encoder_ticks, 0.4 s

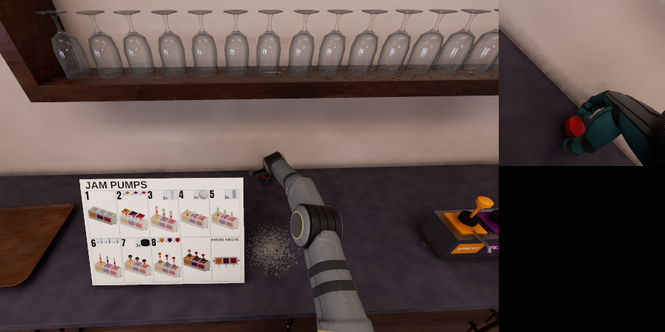R joints 1 69 15 41 -35 28 27, 751 56 26, 15 -1 -99, 99 -5 15, 48, tips 13 9 105, 18 69 105, 4 70 105. Torso joints 578. Base. Camera 26 156 662, 78 -3 -63, -4 -100 0
2057,2831,2223,2517,1650,2362,2350,48,13,9,105,18,69,105,4,70,105,578,0,0,2048

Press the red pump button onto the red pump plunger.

2056,2834,2221,2515,1650,2359,2351,40,13,13,105,18,64,105,4,65,105,578,0,0,2048
